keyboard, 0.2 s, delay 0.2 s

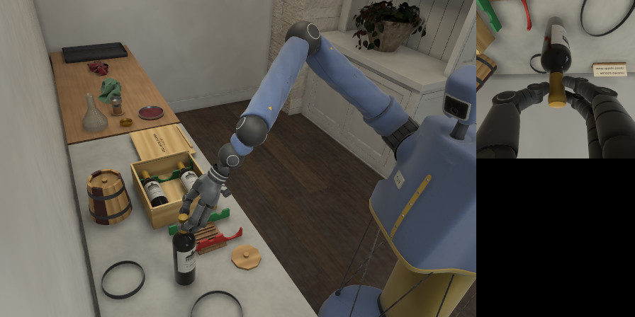R -129 806 769, -52 82 -23, 37 -3 -93, 18, tips 0 -20 175, 15 20 177, -15 20 178. Base. Camera 1101, 3 59 81, 100 -5 0

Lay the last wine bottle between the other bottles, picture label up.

> a1 w1 q13 x15
